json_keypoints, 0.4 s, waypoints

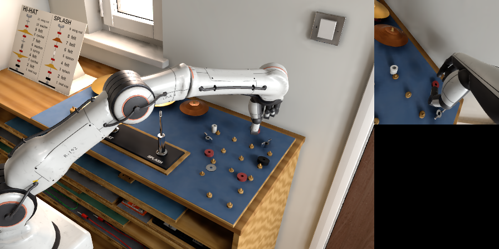R 797 -284 37, 2 1 -100, 92 39 2, 21, tips 24 37 154, 24 96 157, 8 61 105, -14 57 94, -30 55 84. Base. Camera -180 -644 752, 68 45 -58, 56 -83 2
{"arm": {"points": [794.4, -285.8, 156.7, 778.0, -292.1, 36.3, 815.6, -276.1, 37.2], "thumb": [24.4, 36.6, 154.3], "index": [24.0, 96.3, 156.9], "middle": [8.5, 61.3, 105.1], "ring": [-14.1, 57.2, 94.0], "little": [-30.4, 55.2, 84.5]}, "base": [0.0, 0.0, 0.000]}

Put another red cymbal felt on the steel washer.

{"arm": {"points": [801.0, -294.2, 153.5, 785.7, -301.7, 32.9, 823.7, -285.7, 34.2], "thumb": [24.3, 36.7, 154.3], "index": [24.0, 96.1, 156.8], "middle": [8.4, 61.5, 104.7], "little": [-29.6, 55.5, 84.0]}, "base": [-0.1, 0.7, -0.001]}
